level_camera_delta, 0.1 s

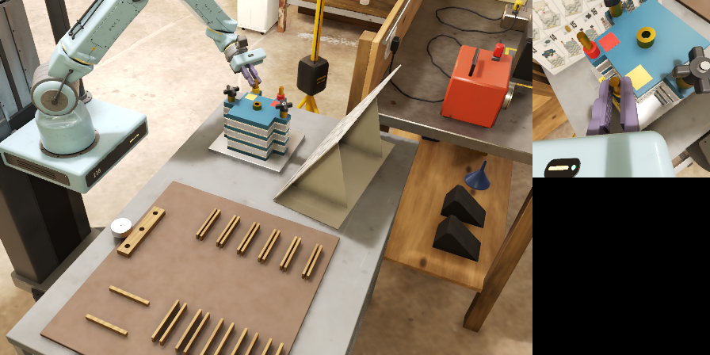R -7 787 1303, 51 50 -70, -80 -1 -60, 11. Base. Camera 962, 3 66 75, 100 -4 0

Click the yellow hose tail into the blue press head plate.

R500497499500501500540 B500500500
